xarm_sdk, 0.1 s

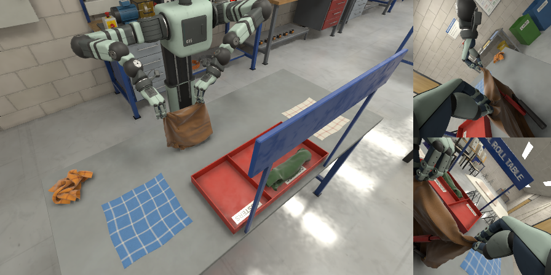R 455 -366 234, 16 5 -99, 98 12 16, 0, tips 12 33 104, 18 43 106, 4 43 106, -11 38 102. L 447 -189 228, 5 -21 -98, -24 95 -22, 0, tips 13 -31 105, 18 -42 105, 6 -41 106, -10 -38 102. Base. Camera 1089 -581 770, -58 39 -72, 56 83 -1
right.set_servo_cartesian([454.7, -365.7, 234.3, 170.5, -1.7, 97.2])
right.set_gripper_position(0)
right.move_thumb(12.2, 33.3, 103.9)
right.move_index(18.3, 43.3, 105.9)
right.move_middle(4.4, 43.0, 105.9)
right.move_ring(-10.9, 38.4, 102.1)
left.set_servo_cartesian([447.3, -188.7, 227.6, -167.3, -0.3, -165.8])
left.set_gripper_position(0)
left.move_thumb(13.4, -31.1, 105.5)
left.move_index(17.8, -42.1, 105.5)
left.move_middle(6.4, -41.3, 105.8)
left.move_ring(-10.5, -37.8, 101.7)
base.move(0.0, 0.0, 0.0)

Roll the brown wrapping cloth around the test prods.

right.set_servo_cartesian([454.6, -361.7, 237.2, 170.1, -2.0, 97.2])
right.move_thumb(16.4, 60.1, 90.1)
right.move_index(15.8, 25.8, 97.5)
right.move_middle(4.4, 35.1, 101.4)
right.move_ring(-10.9, 38.3, 102.1)
left.set_servo_cartesian([447.2, -184.9, 230.8, -167.3, -0.3, -165.8])
left.move_thumb(16.3, -63.5, 88.8)
left.move_index(15.8, -24.6, 96.6)
left.move_middle(4.0, -31.3, 100.1)
left.move_ring(-10.5, -38.7, 101.7)
base.move(0.2, 0.0, 0.0)
